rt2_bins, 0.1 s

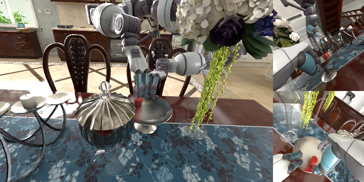R 684 436 179, -10 -3 -99, 57 81 -9, 74, tips 21 11 153, 30 105 155, 6 106 154. L 606 445 105, 63 30 -72, -64 -32 -69, 0, tips 21 -47 153, 30 -64 155, 6 -65 153. Camera 1070 756 441, -66 -57 -49, -67 74 4

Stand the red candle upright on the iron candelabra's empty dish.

0 128 127 123 130 128 127 108 128 130 128 128 126 128 128 126 128 128 128 128 128 128 128 255 128 128 128 128 128 128 128 128 128
